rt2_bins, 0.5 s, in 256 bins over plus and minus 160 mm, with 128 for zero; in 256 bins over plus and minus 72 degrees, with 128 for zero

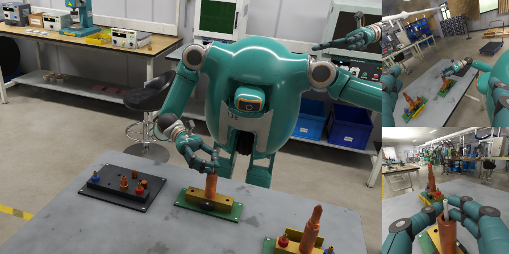R 501 -34 147, 57 81 -13, 82 -57 -1, 6, tips 0 -11 146, 12 11 147, -12 12 147. L 132 241 450, 67 -72 -19, -73 -59 -34, 126, tips 0 75 145, 12 -74 147, -12 -74 147. Base. Camera 1267 120 681, -85 -25 -47, -31 95 6

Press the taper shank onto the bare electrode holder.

0 120 88 131 113 134 130 198 128 120 128 128 135 128 128 135 128 128 128 128 128 128 128 0 128 128 128 128 128 128 128 128 128 128 128 128
